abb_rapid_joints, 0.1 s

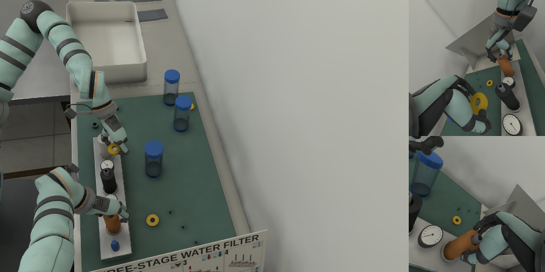R joints 144 56 -105 137 113 -93 153, 404 -93 147, 0 1 -100, 95 -30 0, 47, tips 13 9 105, 18 69 106, 3 69 106. L joints 128 78 -94 124 124 -52 38, 434 83 192, -12 -9 -99, -64 77 1, 21, tips 14 -16 91, 14 -61 92, 5 -38 53. Torso joints 170. Base. Camera 459 -421 985, 25 52 -81, 96 -25 14
T_ROB_R: MoveAbsJ [143.6,56.5,-104.8,137.4,112.6,-93.1,153.1], vmax, fine, tool0;
T_ROB_R: g_MoveTo 47.2;
T_ROB_R: Set_thumb [13.0,9.1,104.6];
T_ROB_R: Set_index [18.3,69.1,105.7];
T_ROB_R: Set_middle [2.7,68.7,105.6];
T_ROB_L: MoveAbsJ [128.2,77.6,-94.4,124.4,124.5,-52.5,38.5], vmax, fine, tool0;
T_ROB_L: g_MoveTo 20.7;
T_ROB_L: Set_thumb [14.2,-16.1,90.6];
T_ROB_L: Set_index [13.9,-61.0,91.7];
T_ROB_L: Set_middle [5.3,-37.9,53.0];
Set_torso [170.3];
Set_base [0.0,0.0,0.0];

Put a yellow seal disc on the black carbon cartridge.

T_ROB_R: MoveAbsJ [148.2,59.6,-102.7,133.6,120.4,-95.0,146.0], vmax, fine, tool0;
T_ROB_R: g_MoveTo 50.1;
T_ROB_R: Set_thumb [13.1,7.8,104.6];
T_ROB_R: Set_index [18.3,70.2,105.6];
T_ROB_R: Set_middle [3.7,70.4,105.6];
T_ROB_L: MoveAbsJ [132.2,72.3,-95.7,127.3,119.4,-49.0,47.3], vmax, fine, tool0;
T_ROB_L: g_MoveTo 5.9;
T_ROB_L: Set_thumb [14.0,-21.4,89.0];
T_ROB_L: Set_index [15.2,-52.6,88.8];
T_ROB_L: Set_middle [5.3,-37.9,52.9];
Set_base [0.0,0.1,0.0];
